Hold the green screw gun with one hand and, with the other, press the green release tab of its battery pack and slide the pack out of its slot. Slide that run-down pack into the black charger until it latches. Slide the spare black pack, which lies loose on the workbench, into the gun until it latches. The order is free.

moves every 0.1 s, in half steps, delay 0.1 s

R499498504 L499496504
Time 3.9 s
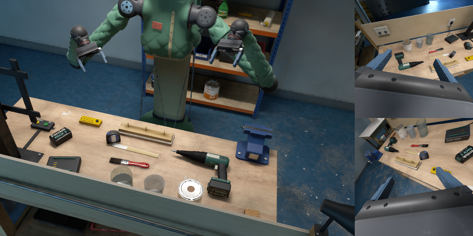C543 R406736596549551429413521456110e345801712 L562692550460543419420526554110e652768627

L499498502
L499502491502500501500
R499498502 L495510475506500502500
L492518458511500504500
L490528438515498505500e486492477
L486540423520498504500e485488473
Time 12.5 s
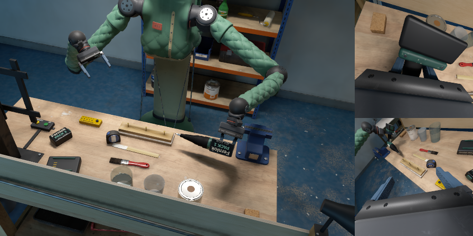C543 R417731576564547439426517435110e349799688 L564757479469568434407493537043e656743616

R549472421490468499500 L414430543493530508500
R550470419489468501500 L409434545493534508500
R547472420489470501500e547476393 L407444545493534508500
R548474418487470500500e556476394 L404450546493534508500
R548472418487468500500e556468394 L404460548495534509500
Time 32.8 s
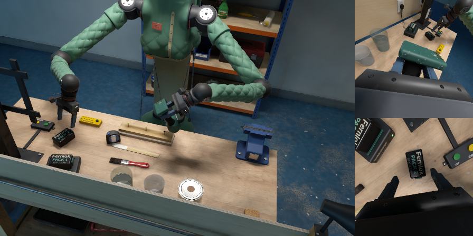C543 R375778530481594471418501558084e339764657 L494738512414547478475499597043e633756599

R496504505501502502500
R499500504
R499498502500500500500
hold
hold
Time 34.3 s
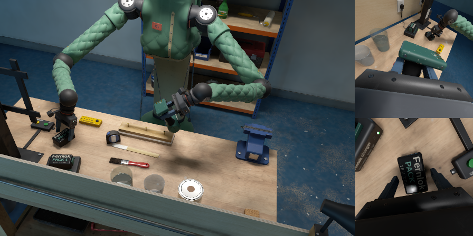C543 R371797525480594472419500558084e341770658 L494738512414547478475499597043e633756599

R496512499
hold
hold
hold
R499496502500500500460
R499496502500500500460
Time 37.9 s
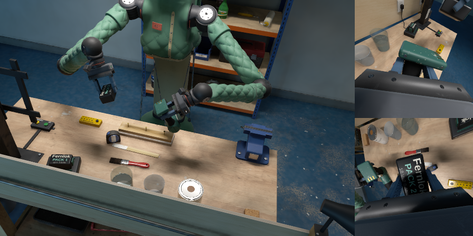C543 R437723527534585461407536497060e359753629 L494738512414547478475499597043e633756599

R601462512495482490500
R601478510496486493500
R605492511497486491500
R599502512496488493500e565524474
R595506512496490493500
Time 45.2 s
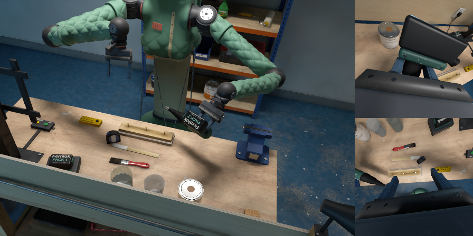C543 R444710541496594466401501513085e349704625 L541744490448561440419488557043e653744613

R496496507e500492500 L587530468513466498500
L588536471514464496500
L586544472513464498500
L579548474513468500500
L563556480513476500500
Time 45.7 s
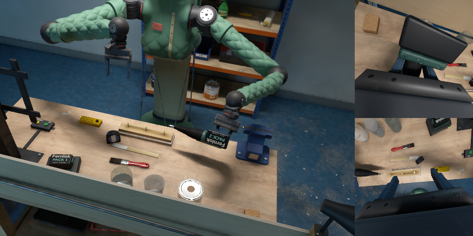C543 R444710541496594466401501513085e348702626 L565757480472567431404487526043e657744617

L543562488511482499500
L526566497508488500500
R497496503 L515562500506494502500
L507550504
L501532504505500504500
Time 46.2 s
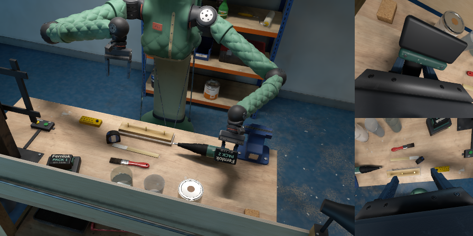C543 R444710541496594466401501513085e348702626 L573776477481570431402488515043e656749619

L498520501511500504500
L495516496518500501500
L493516488526498497500
L493520483535498496500
L491518481539498495500
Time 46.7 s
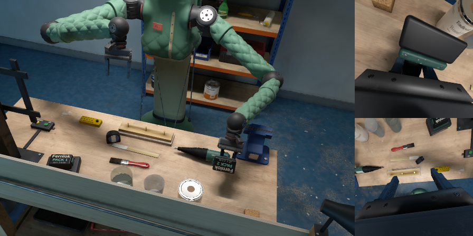C543 R444710541496594466401501513085e348702626 L573785474484582446401490513043e649751611

L493520483539498495500
L491520487537498495500
R498496506500500500500 L493520489539498495500
R498496506 L494518492537498495500
L495518494537498495500
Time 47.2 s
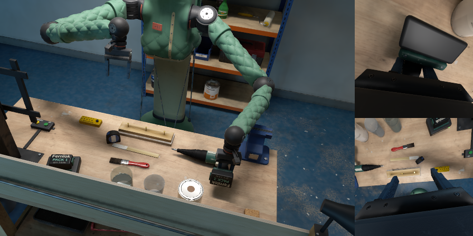C543 R444710541496594466401501513085e348702626 L571794469491597478401494510043e632750596

L497514497533496495500
L496512499528498496500
L495506503523498499500
L497500503517498499500
L499494504513500500500
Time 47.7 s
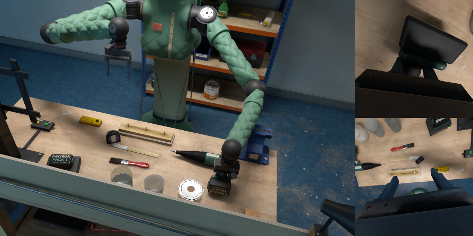C543 R444710541496594466401501513085e348702626 L571800467497600499400497508043e620749587

hold
hold
hold
L499488504505500506500
hold
hold
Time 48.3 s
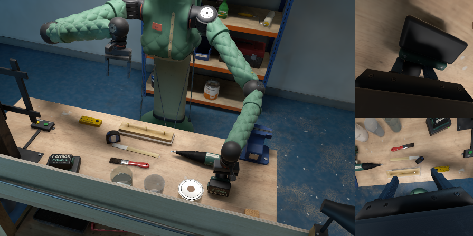C543 R444710541496594466401501513085e348702626 L571801467497600500400497508043e619749587

R501498504 L497486503505500504500
hold
hold
hold
L500494506499500502532
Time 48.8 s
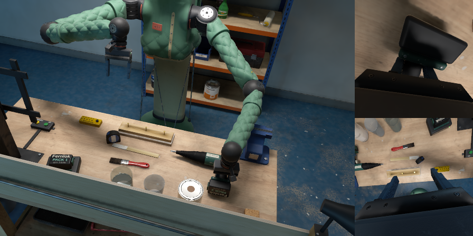C543 R444710541496594466401501513085e348702626 L571801467496600500400496508043e619749587

L500494508
R499496504
L498500506504500501500
L498502506
L498496506
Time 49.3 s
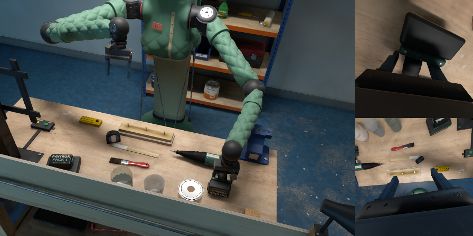C543 R444710541496594466401501513085e348702626 L571800468496600500400496508075e619749587

L500472508
L499446510
L500420513494500500500
L501406517489500501500
L502402521480498502500
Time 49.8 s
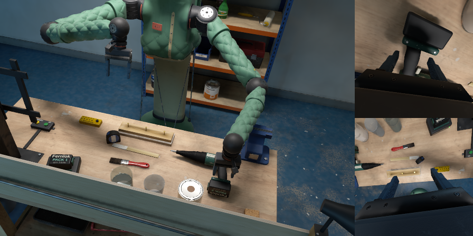C543 R444710541496594466401501513085e348702626 L571785470495600496400496508075e625744589

L501412525472498502500
L502418528468498503500
R499496502 L500426527470500503500
L500444521476500503500
L498462512485500502500
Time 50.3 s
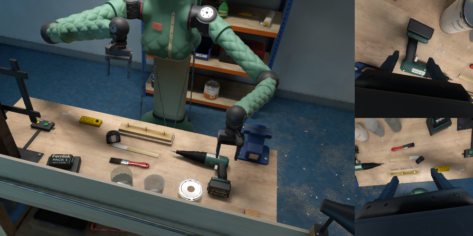C543 R444710541496594466401501513085e348702626 L572765477494595470400496508075e641740599

L498480506494500500500
L496488505498500501500
R497498503
hold
L501494502
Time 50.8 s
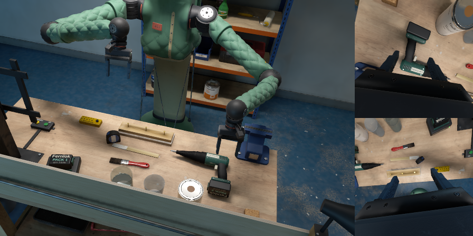C543 R444710541496594466401501513085e348702626 L571763477493594467400495508075e642740600

hold
R499496504
hold
hold
L498496501
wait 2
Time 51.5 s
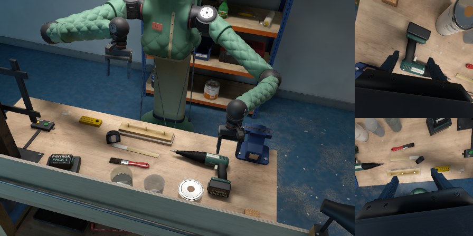C543 R444710541496594466401501513085e348702626 L571763477493594467400495508075e642740600

hold
hold
hold
hold
hold
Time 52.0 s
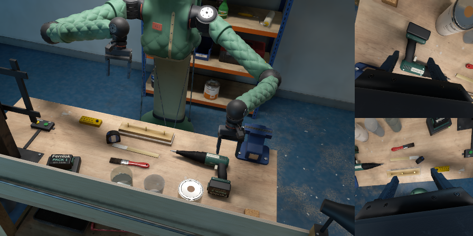C543 R444710541496594466401501513085e348702626 L571763477493594467400495508075e642740600

hold
hold
hold
hold
hold
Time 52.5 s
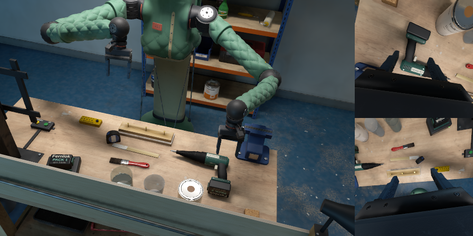C543 R444710541496594466401501513085e348702626 L571763477493594467400495508075e642740600

done
